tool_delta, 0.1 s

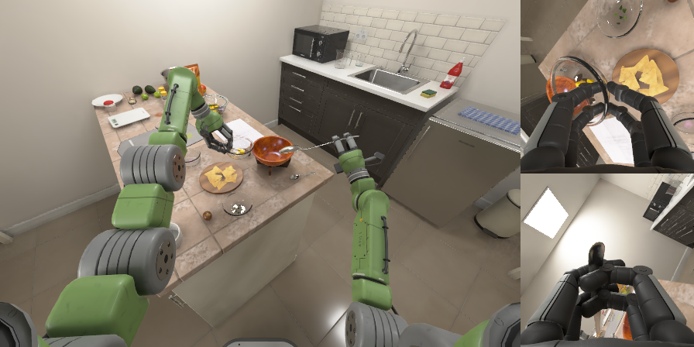R 272 379 571, -17 -30 94, 40 85 34, 0, tips 19 15 127, 18 -16 95, -18 -21 97, -18 8 126. L -132 453 595, 37 93 1, -93 38 -4, 0, tips 18 5 145, 18 -11 145, -18 -10 145, -18 4 146. Base. Head 0 45. Camera 647, 0 71 71, 100 0 0

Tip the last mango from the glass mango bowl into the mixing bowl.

R500500500500500500500t500514484i500493499m500499501r500510492 L500500500500500500500t499489495i501520490m501524486r501479488 B522445530
